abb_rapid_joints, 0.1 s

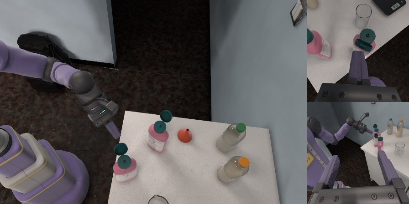R joints 53 43 -19 86 -43 89 -49, 349 -121 442, -15 99 -7, 98 15 -10, 68. L joints -7 34 32 123 -137 76 -3, 348 350 245, 77 5 -64, 4 -100 -2, 0. Torso joints 563. Camera 591 240 898, -35 35 -87, 63 78 7
T_ROB_R: MoveAbsJ [52.9,43.1,-18.9,85.6,-42.9,88.9,-49.3], vmax, fine, tool0;
T_ROB_R: g_MoveTo 68.0;
T_ROB_L: MoveAbsJ [-6.8,34.1,32.2,123.0,-136.5,76.4,-2.6], vmax, fine, tool0;
T_ROB_L: g_MoveTo 0.0;
Set_torso [562.5];

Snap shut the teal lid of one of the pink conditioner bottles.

T_ROB_L: MoveAbsJ [-7.9,31.6,29.6,119.9,-139.0,71.3,-4.8], vmax, fine, tool0;
T_ROB_L: g_MoveTo 0.3;
